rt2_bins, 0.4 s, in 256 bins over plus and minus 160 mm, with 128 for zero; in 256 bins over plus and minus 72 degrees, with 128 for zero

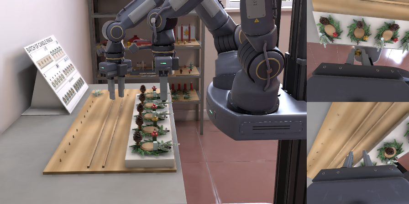R 504 0 105, 0 1 -100, -70 -71 -1, 30. L 343 191 155, 0 1 -100, -1 -100 -1, 19. Base. Camera 373 1280 459, 0 -96 -29, -100 0 -2

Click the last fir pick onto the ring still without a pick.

0 162 39 118 128 128 154 186 136 44 119 128 128 128 231 128 128 128
